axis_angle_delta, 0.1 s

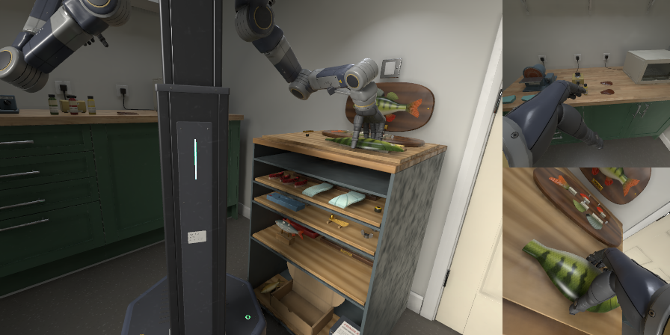R -81 -556 890, 0 0 -100, 44 -90 0, 96, tips 15 -10 124, 21 104 125, 4 101 125, -12 101 122, -27 91 108. L 399 318 1209, 51 -39 -76, -77 -61 -21, 96, tips 15 12 123, 21 -106 124, 4 -106 125, -13 -107 122, -28 -104 102. Base. Camera -754 39 1010, 92 -29 -26, -29 -96 4

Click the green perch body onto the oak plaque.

right position: 0.0 0.0 0.0; gripper: 9.1; thumb: 0.0 0.4 0.1; index: 0.0 -0.4 0.1; middle: 0.0 0.0 0.0; ring: 0.0 -0.4 0.0; little: -0.1 -0.5 0.1
left position: 0.0 0.0 0.0
base: 0.0 0.0 0.0
